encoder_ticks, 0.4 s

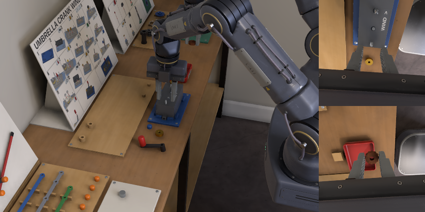R joints 18 32 5 89 -27 56 -91, 494 -353 110, 0 0 -100, -100 -3 0, 26. L joints -28 56 3 79 -24 57 -41, 497 -43 85, 0 0 -100, -100 -7 0, 33. Torso joints 464. Base. Camera 147 1218 1010, 23 -77 -59, -96 -29 1
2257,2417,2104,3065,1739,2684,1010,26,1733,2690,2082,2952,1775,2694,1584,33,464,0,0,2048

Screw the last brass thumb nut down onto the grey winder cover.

2257,2415,2104,3064,1740,2686,1009,17,1687,2658,1926,3021,1906,2622,2031,33,463,0,0,2048
